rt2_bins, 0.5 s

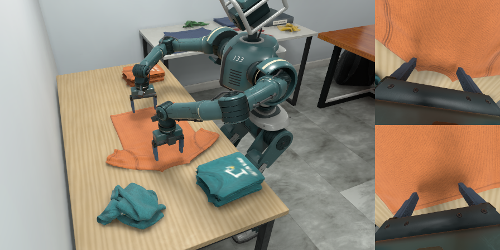R 464 -238 823, 0 -1 -100, 100 -9 0, 100. L 458 145 824, -1 0 -100, -100 -9 1, 100. Base. Camera 723 1043 1619, -30 -76 -57, -93 36 0

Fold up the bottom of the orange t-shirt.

0 151 123 145 129 126 62 165 164 113 149 114 118 170 160 128 128 128
